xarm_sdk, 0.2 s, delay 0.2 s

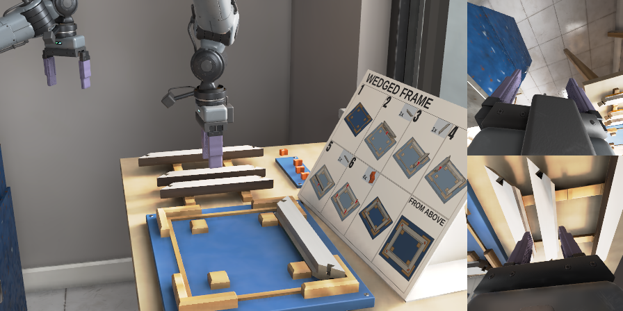R 267 -514 852, 0 0 -100, 82 57 0, 54. L 463 -27 940, 0 0 -100, 0 -100 0, 94. Base. Camera -916 -1002 1317, 88 33 -34, 34 -94 -1
right.set_servo_cartesian([266.7, -513.9, 852.0, -179.9, 0.2, 124.8])
right.set_gripper_position(487)
left.set_servo_cartesian([463.2, -27.0, 939.9, -179.9, -0.1, 0.0])
left.set_gripper_position(850)
base.move(0.0, 0.0, 0.0)

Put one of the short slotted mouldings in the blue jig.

right.set_servo_cartesian([270.8, -508.2, 852.0, -180.1, 0.1, 122.3])
left.set_servo_cartesian([462.4, -27.3, 939.7, -180.0, 0.0, 0.0])
base.move(0.1, 0.2, 0.0)
